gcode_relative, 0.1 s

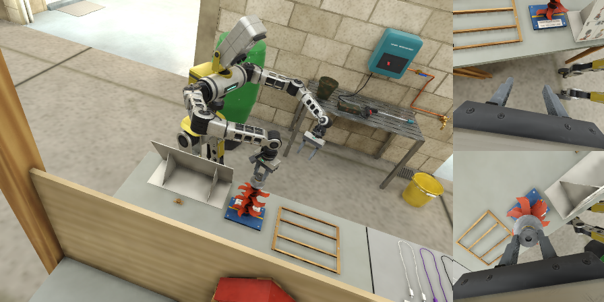R 519 -256 299, 0 0 -100, -100 7 0, 36. L 576 145 219, -1 -50 -87, -100 1 0, 60. Base. Camera 812 -1104 1169, -37 65 -66, 76 62 18

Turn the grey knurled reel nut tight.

T1 G91 G1 X-0.1 Y-0.3 Z-0.2 A0.0 B0.0 C-4.9 S26.6
